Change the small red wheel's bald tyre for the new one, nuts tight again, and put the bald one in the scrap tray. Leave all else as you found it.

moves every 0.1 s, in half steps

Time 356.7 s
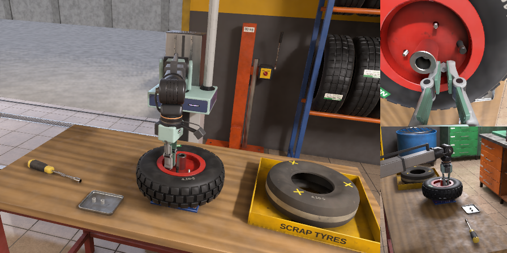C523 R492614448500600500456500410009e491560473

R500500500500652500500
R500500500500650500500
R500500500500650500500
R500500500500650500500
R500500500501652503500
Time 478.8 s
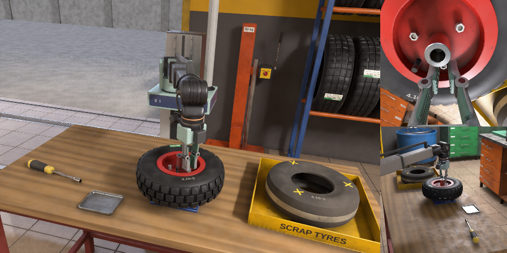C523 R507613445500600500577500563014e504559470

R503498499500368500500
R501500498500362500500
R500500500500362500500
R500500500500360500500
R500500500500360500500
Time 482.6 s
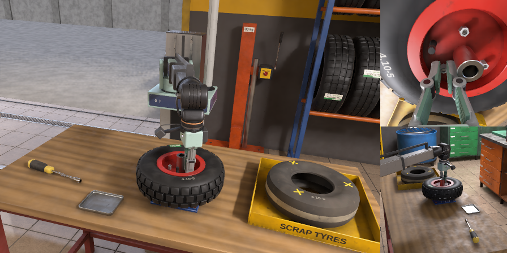C523 R507616445500600502477498597009e504561468

R501500503496648500500
R502500501497648501500
R502500501500634500500
R500500500500608500500
R500500500500584500500
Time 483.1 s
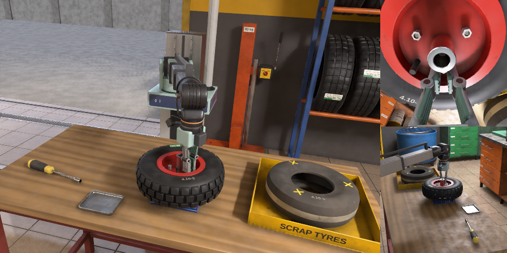C523 R507616445500600500574500568009e504561470

R500500500500570500500
R501500498500556500500
hold
hold
hold
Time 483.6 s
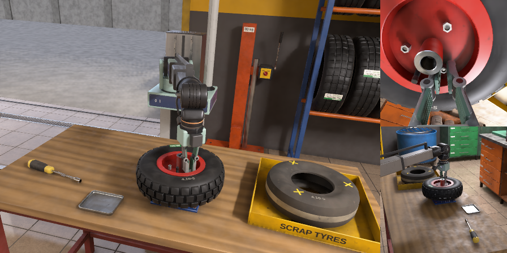C523 R507616445500600500592500539009e504561470

hold
hold
R500500500500502500510
R500500500500502500504
hold
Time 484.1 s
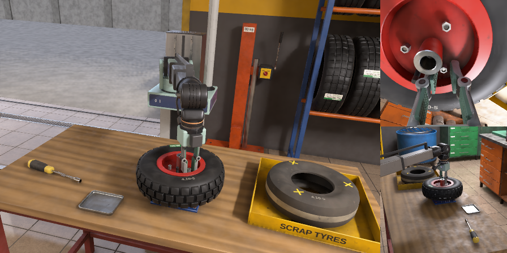C523 R507616445500600500592500538020e504561470

hold
hold
hold
hold
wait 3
R500480500
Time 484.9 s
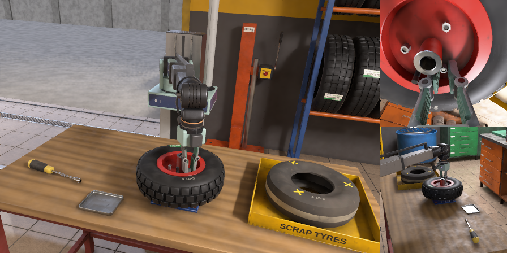C523 R507616445500600500593500538013e504561470

R500448500
R500420500
R499412504
R496416511500500500540
R491424522500500500540
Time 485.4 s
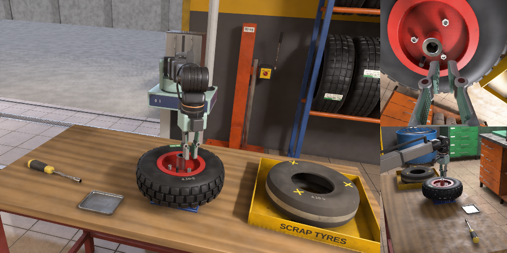C523 R507602445500600500593500538013e504550470

R486428537500500500540
R480434552500500500540
R475436565500500500540
R473436575500500500540
R473438575500500500533
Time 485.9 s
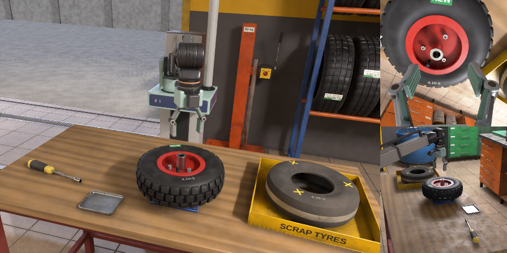C523 R503590454500600500593500538073e500538480

R475442572
R481456555
R487474534
R495488513
hold
